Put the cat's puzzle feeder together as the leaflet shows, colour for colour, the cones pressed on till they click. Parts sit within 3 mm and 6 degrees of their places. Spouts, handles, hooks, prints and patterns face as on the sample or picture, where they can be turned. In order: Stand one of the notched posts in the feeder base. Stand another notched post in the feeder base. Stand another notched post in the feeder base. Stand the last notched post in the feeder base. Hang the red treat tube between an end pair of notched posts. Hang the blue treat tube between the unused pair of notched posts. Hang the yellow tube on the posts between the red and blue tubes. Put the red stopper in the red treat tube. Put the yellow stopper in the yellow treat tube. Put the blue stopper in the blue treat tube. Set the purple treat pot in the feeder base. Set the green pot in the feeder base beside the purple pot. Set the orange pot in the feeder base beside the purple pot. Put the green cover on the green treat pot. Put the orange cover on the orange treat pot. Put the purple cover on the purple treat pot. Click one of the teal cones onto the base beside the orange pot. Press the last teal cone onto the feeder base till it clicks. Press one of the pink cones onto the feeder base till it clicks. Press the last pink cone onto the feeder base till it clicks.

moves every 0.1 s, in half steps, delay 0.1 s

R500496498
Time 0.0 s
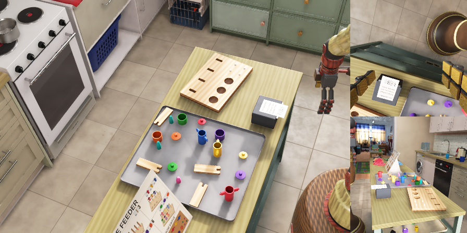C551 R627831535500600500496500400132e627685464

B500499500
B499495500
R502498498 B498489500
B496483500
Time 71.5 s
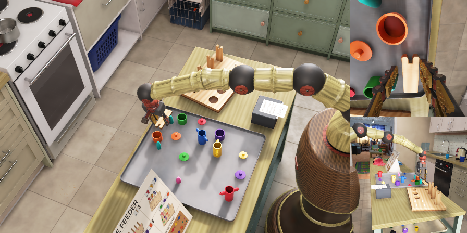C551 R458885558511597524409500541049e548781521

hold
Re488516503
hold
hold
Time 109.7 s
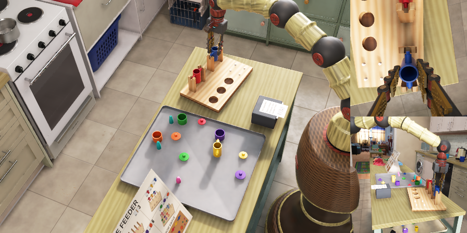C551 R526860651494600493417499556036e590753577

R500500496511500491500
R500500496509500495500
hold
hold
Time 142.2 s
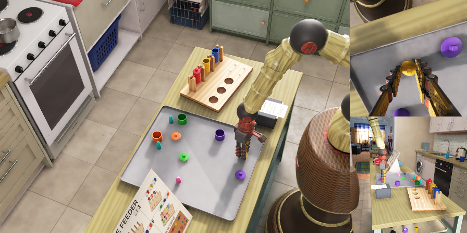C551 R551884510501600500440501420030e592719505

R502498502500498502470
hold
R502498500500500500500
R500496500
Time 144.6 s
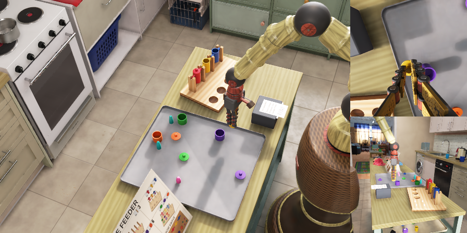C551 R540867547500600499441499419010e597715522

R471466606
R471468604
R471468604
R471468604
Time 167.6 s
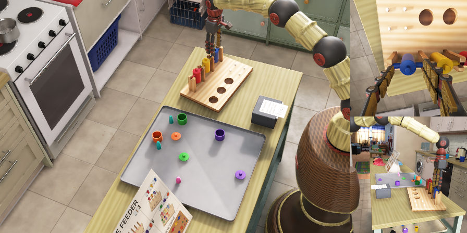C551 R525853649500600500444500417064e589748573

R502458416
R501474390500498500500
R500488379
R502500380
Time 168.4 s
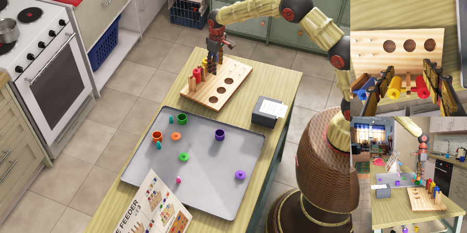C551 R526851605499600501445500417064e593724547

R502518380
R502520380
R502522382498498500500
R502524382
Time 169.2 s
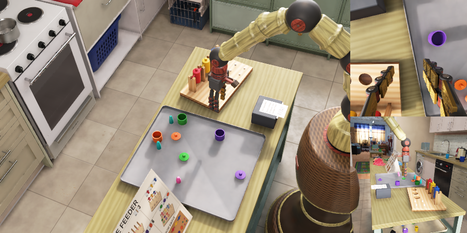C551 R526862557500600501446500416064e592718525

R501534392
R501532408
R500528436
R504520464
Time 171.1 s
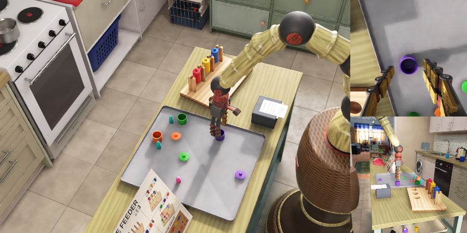C551 R526877537500600500447500415064e584724519

R502524500500500500500
R502510500
hold
hold
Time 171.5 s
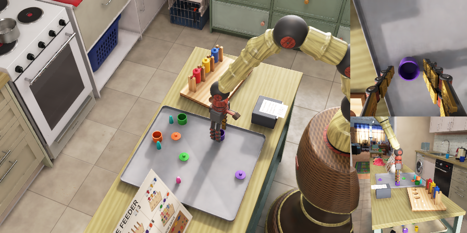C551 R526882537500600500447500415064e582726519

hold
R502498498500500500476
hold
hold
hold
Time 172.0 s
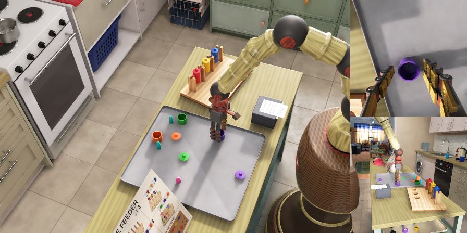C551 R526882537500600500447500415061e582726519

hold
hold
R502496500
hold
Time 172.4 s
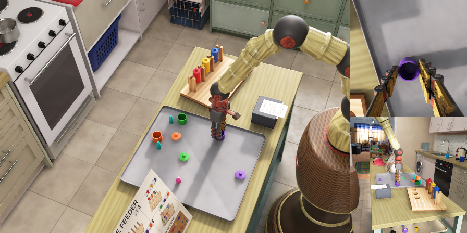C551 R526882537500600500447500415044e582726519

hold
R502496500500500500494
hold
hold
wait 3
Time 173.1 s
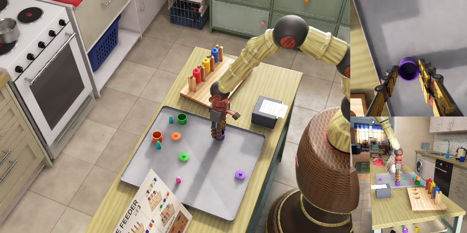C551 R526882537501600500447500415043e582726519

hold
R503480508
R504462524
R507452553
R510458579500502500500
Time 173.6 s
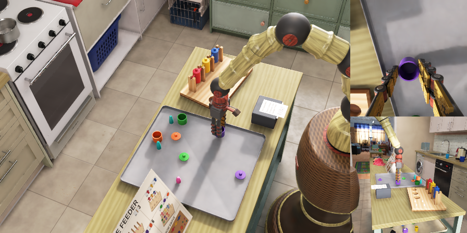C551 R527876542500600500447500415043e586723521

R510466598
R510474603502502500500
R511482606502502500500
R513486606
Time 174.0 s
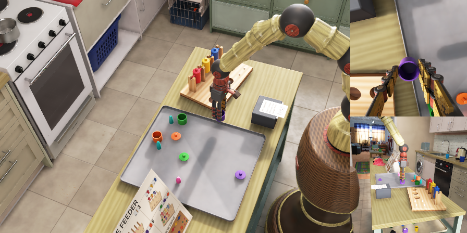C551 R528871562500600499446500416043e589723531

R511488606
R514494604502502500500
R511498606
R512500604
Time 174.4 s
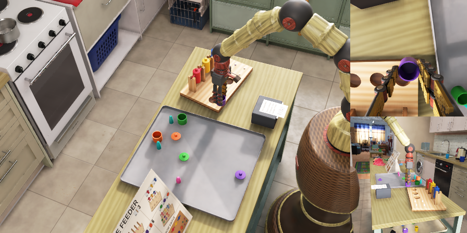C551 R530870584500600499445499417043e590726542

R510504600502502500500
R511508588
R508512565
R506514541
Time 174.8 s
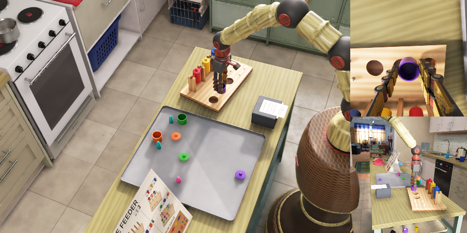C551 R532872603500600499444499417043e590732552

R504510517
hold
R502496496
hold
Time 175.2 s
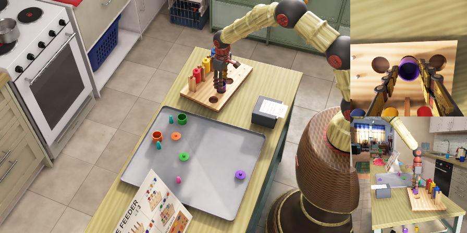C551 R532874605500600500444500417043e589734553

hold
hold
hold
R502496496
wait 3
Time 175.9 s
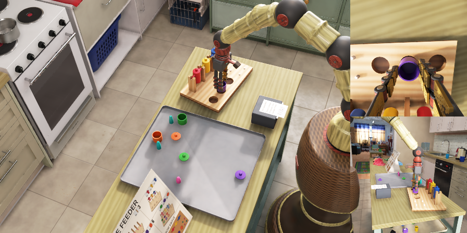C551 R532874605500600500444500417043e589734553

R500498498
R500502498
R500506498
R500508498
R500508498
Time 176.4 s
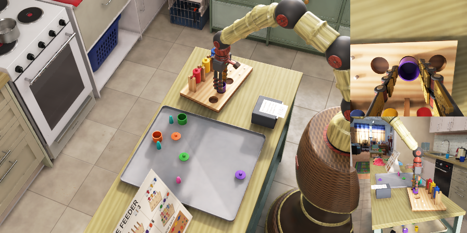C551 R532875605500600500444500417043e589735554

R502506498
R502506498
R502506498
R502508498
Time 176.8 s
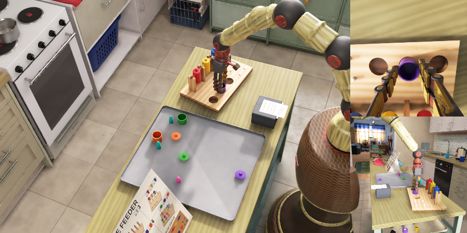C551 R532878605500600500444500417043e588736554

R502508498
R502508498
R502506498
R502504498
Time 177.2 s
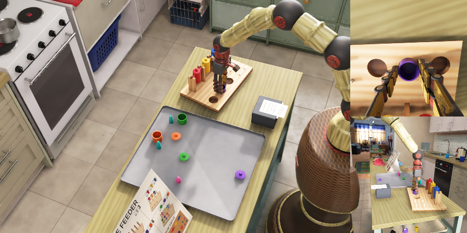C551 R532880605500600500444500417043e588738555

hold
hold
R502496498
hold
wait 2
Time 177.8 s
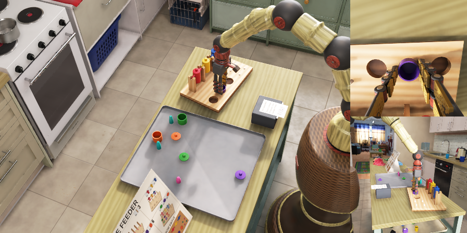C551 R532880605500600500444500417043e587738555

R502496498500500500520
hold
hold
hold
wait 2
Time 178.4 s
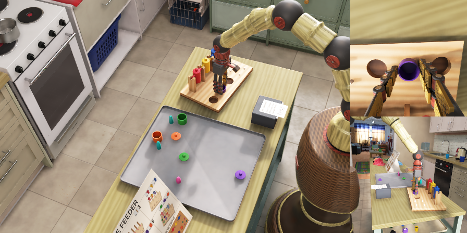C551 R532880605500600500444500417054e587738555

hold
hold
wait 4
R500490496
R497470494
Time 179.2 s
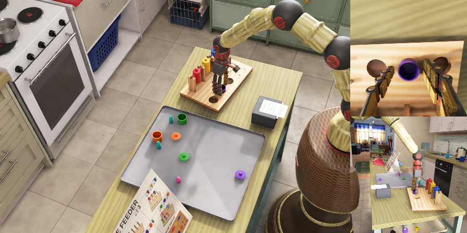C551 R532880605500600500444500417064e588738555

R485452484502494502500
R463442466502482502500
R443448444500472500500
R426456434500468498500
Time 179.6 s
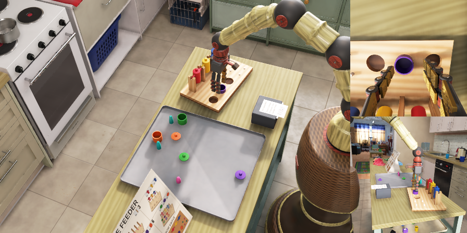C551 R527872601499600501451500413064e587732549

R421466430500466498500
R421472428498466500500
R423476428498466502500
R423480426500466502500
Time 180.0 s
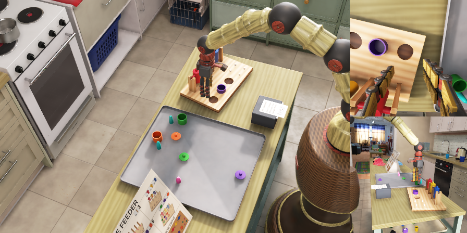C551 R511866586500600500473500404064e580732541

R421484426500466502500
R419492424500466500500
R419500428500468500500
R426514432500470500500
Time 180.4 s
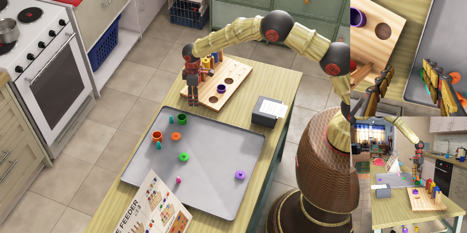C551 R494863571500600501497501400064e571736533

R441524446500472502500
R465530466500478502500
R486526482498486502500
R499516494
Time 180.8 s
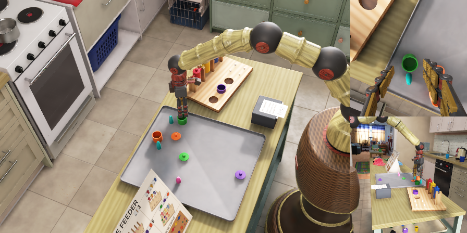C551 R483869562501600501515501401064e565742530

hold
hold
hold
R502514500
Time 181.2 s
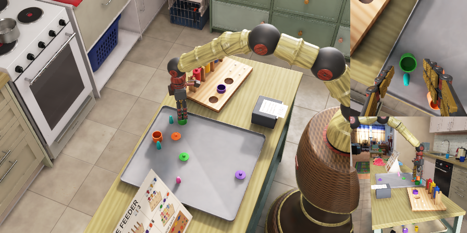C551 R483871561500600500516500401064e565743531

R502530502
R502542500502500500500
R500538500
R502530498
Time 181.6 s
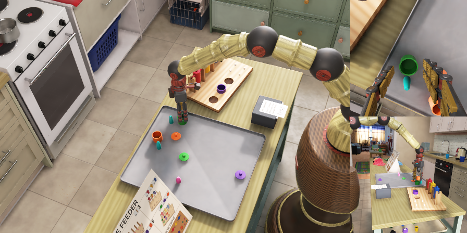C551 R483877562500600500516500401064e563747532

R502522498
R502510498
hold
R502496498
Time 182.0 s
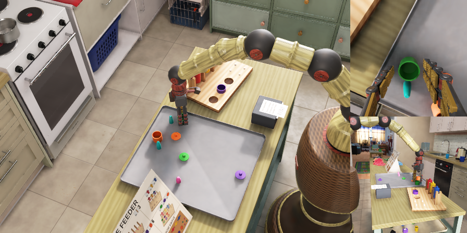C551 R483882562500600501516501401064e562749532

hold
R502496498500500500476
hold
hold
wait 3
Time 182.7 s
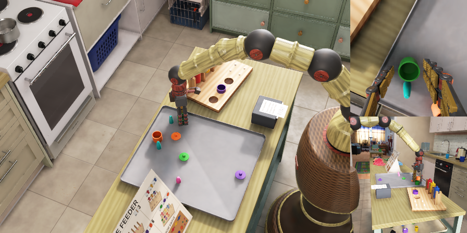C551 R483882562500600500516500401060e562750532

hold
hold
hold
hold
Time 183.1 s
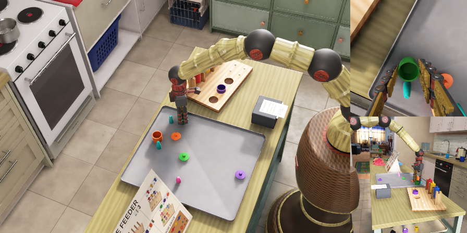C551 R483882562500600500516500401044e562750532

R502496498500500500494
hold
hold
hold
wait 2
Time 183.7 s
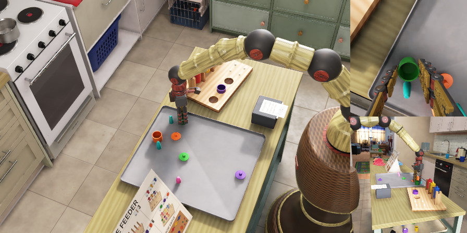C551 R483882562500600500516500401044e562750532

hold
R512480505
R525462515
R547452533500498502500
R570458545
R585468555
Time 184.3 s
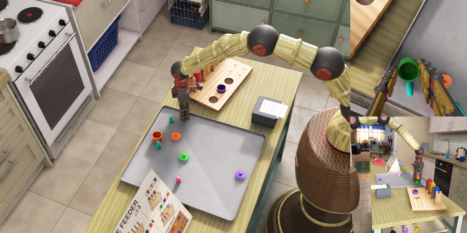C551 R489876567499600500517501401044e569741534

R587474559
R588482561500498498500
R588486561
R585494557500498498500
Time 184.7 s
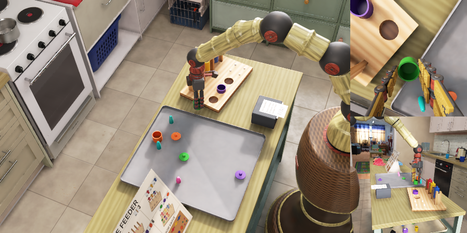C551 R506871579499600500518500402044e579734540

R579502550
R558510538
R538514524
R517510510502498500500
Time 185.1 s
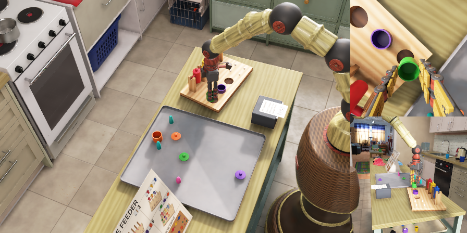C551 R520873589499600499518499402044e584733545

hold
hold
hold
hold
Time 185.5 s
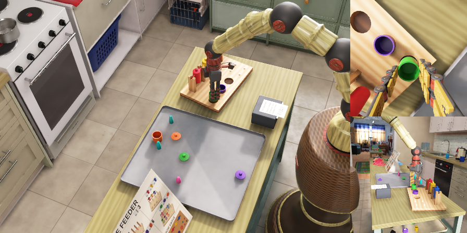C551 R521874590499600500519500402044e584733546

hold
R502498498
R500502498
R500506498498500500500
R500508498
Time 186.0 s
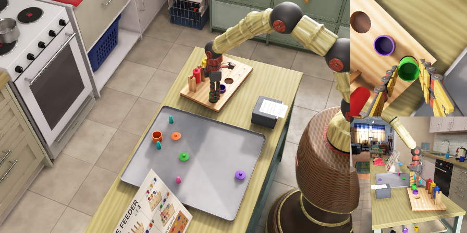C551 R521875590499600500519500402044e584734546

R502508500
R502506498
R502506498
R502506496
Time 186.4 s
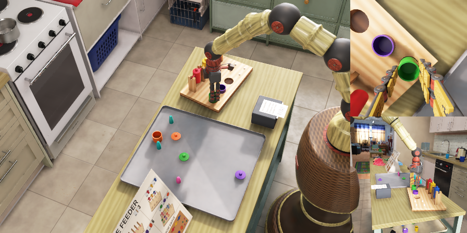C551 R521877590499600499519499402044e583735547

R502508498
R502506498
R502508498
R502508498
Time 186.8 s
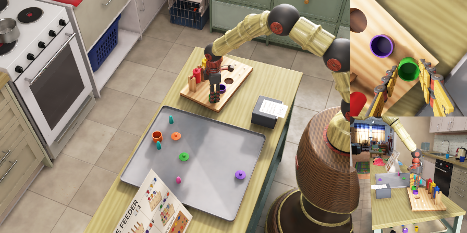C551 R521879590499600499519499402044e582737547

hold
R502500498
hold
hold
R502498498500500500520
